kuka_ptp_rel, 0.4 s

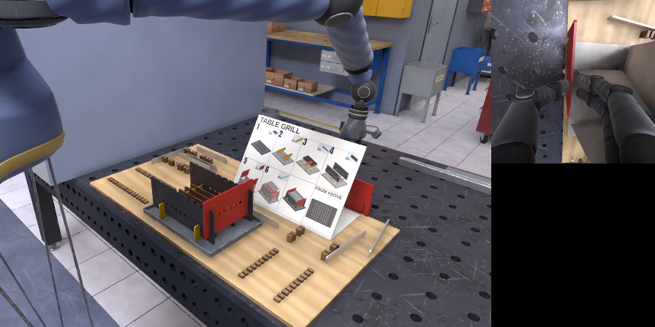R joints 91 50 -126 57 -67 22 -61, 802 -690 156, -14 5 -99, -93 33 14, 12, tips 0 -18 177, 15 16 178, -15 16 178. Torso joints 889. Base. Camera -388 -810 725, 83 34 -44, 38 -92 2

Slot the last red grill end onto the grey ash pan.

PTP_REL {A1 -2.11, A2 -0.68, A3 0.30, A4 -1.53, A5 1.47, A6 0.17, A7 -0.11}
GRIP(12.3)
